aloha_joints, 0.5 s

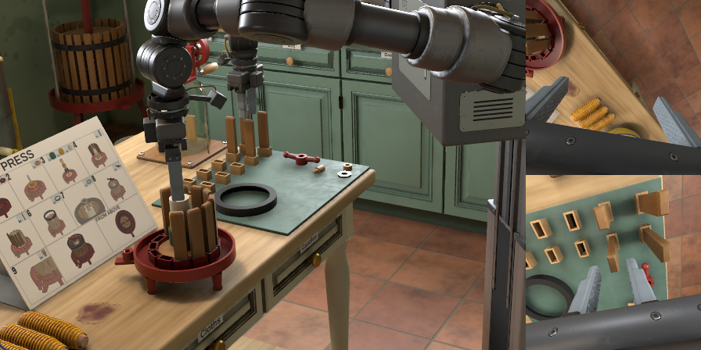R joints 99 76 -125 75 -66 9 -52, 397 -680 160, 0 0 -100, -62 -78 0, 34. L joints 110 14 -113 80 -76 23 155, 594 151 331, 0 0 -100, 0 100 0, 110. Torso joints 848. Base. Camera 573 1552 916, -8 -92 -39, -99 12 -6
[1.926, 0.236, -1.977, 1.390, -1.318, 0.396, 2.704, 1.00, 1.732, 1.332, -2.173, 1.305, -1.146, 0.149, -0.904, 0.31, 0.848, 0.000, 0.000, 0.000]

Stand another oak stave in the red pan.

[1.926, 0.237, -1.977, 1.391, -1.318, 0.395, 2.705, 1.00, 1.630, 1.301, -2.179, 1.273, -1.044, 0.167, -0.884, 0.00, 0.848, 0.000, 0.000, 0.000]
